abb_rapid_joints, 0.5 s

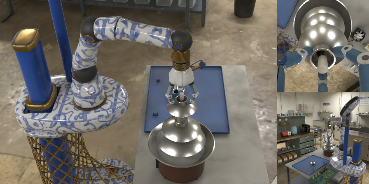R joints 61 27 47 75 -19 86 69, 480 -240 1171, 1 1 -100, 9 -100 -1, 40, tips 0 -28 146, 24 14 146, -23 13 146. Torso joints 559. Base. Camera 480 -1330 2123, -11 76 -64, 99 9 -6
MoveAbsJ [61.4,27.0,47.5,74.8,-19.0,85.8,68.7], vmax, fine, tool0;
g_MoveTo 39.7;
Set_thumb [0.0,-28.3,146.2];
Set_index [24.5,13.8,145.8];
Set_middle [-23.5,13.5,145.9];
Set_torso [559.1];
Set_base [0.0,0.0,0.0];

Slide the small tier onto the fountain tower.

MoveAbsJ [61.8,27.6,46.0,81.9,-19.2,78.3,69.3], vmax, fine, tool0;
g_MoveTo 25.0;
Set_thumb [0.0,-16.3,142.0];
Set_index [10.4,4.5,139.2];
Set_middle [-9.8,5.5,140.1];
Set_base [0.2,-0.1,0.0];
